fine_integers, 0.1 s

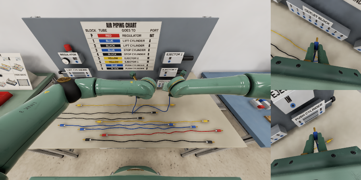R 540 -227 962, 64 -23 -74, -33 -94 0, 13. L 532 9 960, 62 25 -74, 35 -94 -2, 13. Base. Head 0 47. Camera 142 0 1385, 68 0 -73, 0 -100 0
53972,-22697,96153,27781,-4775,10798,1260,53219,874,96045,-27588,-4925,-10613,1260,0,0,0,12,8215

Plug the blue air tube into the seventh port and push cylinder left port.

56392,-21616,93125,28593,-2445,11171,35,55798,-787,92735,-28467,-2588,-11012,0,21,3,2,14,8213
